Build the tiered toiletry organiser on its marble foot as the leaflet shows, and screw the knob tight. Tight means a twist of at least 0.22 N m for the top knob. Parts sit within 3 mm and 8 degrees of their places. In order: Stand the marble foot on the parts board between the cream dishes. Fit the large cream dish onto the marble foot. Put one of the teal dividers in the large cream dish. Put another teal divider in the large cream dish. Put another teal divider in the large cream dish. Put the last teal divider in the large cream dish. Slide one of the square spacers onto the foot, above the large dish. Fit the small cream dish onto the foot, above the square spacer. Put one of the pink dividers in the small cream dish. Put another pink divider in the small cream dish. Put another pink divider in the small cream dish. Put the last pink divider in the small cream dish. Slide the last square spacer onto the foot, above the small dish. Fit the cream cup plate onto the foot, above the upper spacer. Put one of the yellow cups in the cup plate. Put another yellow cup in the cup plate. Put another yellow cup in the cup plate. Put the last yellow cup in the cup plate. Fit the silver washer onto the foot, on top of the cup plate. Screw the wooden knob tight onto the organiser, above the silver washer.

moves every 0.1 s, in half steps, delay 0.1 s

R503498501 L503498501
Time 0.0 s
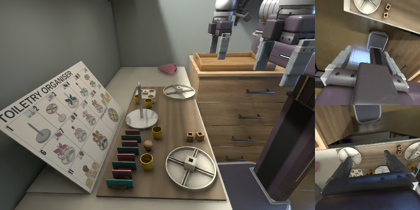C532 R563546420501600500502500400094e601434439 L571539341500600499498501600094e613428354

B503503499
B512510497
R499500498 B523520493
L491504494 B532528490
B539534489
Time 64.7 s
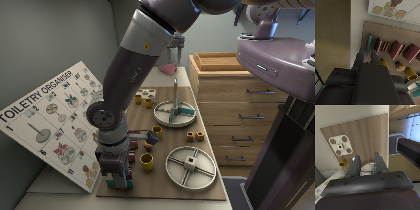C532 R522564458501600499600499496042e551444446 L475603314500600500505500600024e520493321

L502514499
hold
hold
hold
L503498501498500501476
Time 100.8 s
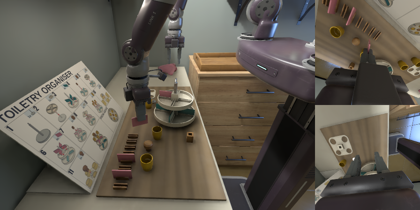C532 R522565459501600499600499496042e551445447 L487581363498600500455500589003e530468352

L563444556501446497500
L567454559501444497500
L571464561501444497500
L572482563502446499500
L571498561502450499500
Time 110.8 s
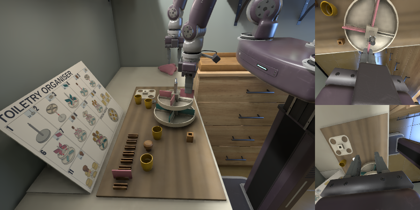C532 R522565459501600499600499496042e551445446 L531576395500600500534500594003e553456374

L498502501501500502500
L494508502
L494510499
L499512498
L502514499
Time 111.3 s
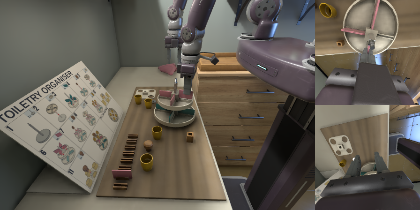C532 R522565459501600499600499496042e551445446 L530579395499600500534500594003e552458375

L502516499
L501512497
L502506496
L503502498
hold
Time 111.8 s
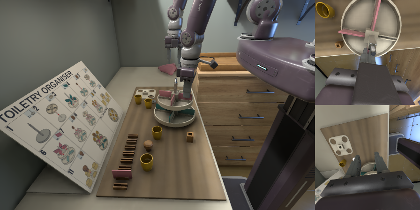C532 R522565459501600499600499496042e551445446 L530582395499600500534500594003e551461376

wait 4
L502498496
hold
hold
hold
L502498499500500500513
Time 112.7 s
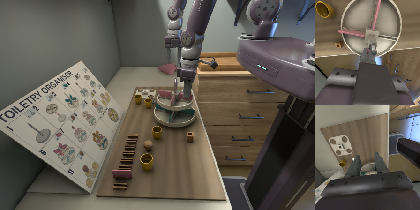C532 R522565459501600499600499496042e551445446 L530582395499600500534500594003e551461376

hold
hold
hold
L502490496
L502474496
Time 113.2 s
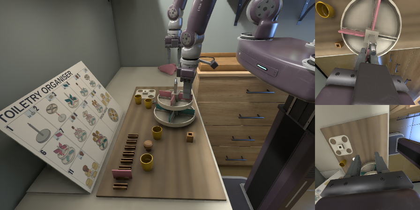C532 R522565459501600499600499496042e551445446 L530581395499600500534500594016e551460376

L495460489500498500500
L482450473500494500500
L466458453500490500508
Re501500502 L449480430500488500500e469484456
L440502415498490501500
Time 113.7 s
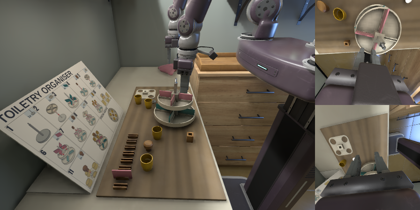C532 R522565459501600499600499496042e551445446 L522571386499600501528500596024e550452367

L436518413498490501500
L437524415498490501500
L438526414498492501500
L437524412498492501500
L437524412498490501500
